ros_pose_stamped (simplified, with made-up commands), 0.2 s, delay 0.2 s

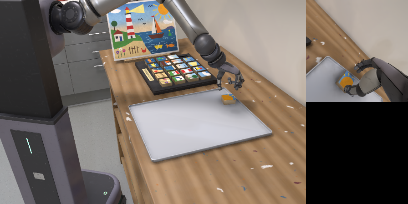R 123 -701 63, 0 1 -100, 34 -94 -1, 47, tips 13 9 104, 20 68 105, 5 69 105, -9 34 55. Base. Camera -925 -725 610, 83 25 -51, 26 -96 -5
pose: {position: {x: 0.1227, y: -0.7015, z: 0.0629}, orientation: {x: -0.985, y: -0.171, z: -0.001, w: 0.003}}
gripper: {position: 0.0466}
thumb: {thumb_x: 0.0128, thumb_y: 0.0094, thumb_z: 0.1044}
index: {index_x: 0.0200, index_y: 0.0684, index_z: 0.1051}
middle: {middle_x: 0.0050, middle_y: 0.0688, middle_z: 0.1055}
ring: {ring_x: -0.0086, ring_y: 0.0337, ring_z: 0.0553}
base: {forward: 0.0000, left: 0.0000, turn_left: 0.000}

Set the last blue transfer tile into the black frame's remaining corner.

pose: {position: {x: 0.1163, y: -0.7055, z: 0.0587}, orientation: {x: -0.986, y: -0.168, z: -0.001, w: 0.000}}
gripper: {position: 0.0463}
thumb: {thumb_x: 0.0127, thumb_y: 0.0097, thumb_z: 0.1044}
index: {index_x: 0.0200, index_y: 0.0686, index_z: 0.1051}
middle: {middle_x: 0.0049, middle_y: 0.0688, middle_z: 0.1054}
ring: {ring_x: -0.0086, ring_y: 0.0336, ring_z: 0.0546}
base: {forward: -0.0002, left: -0.0001, turn_left: 0.000}
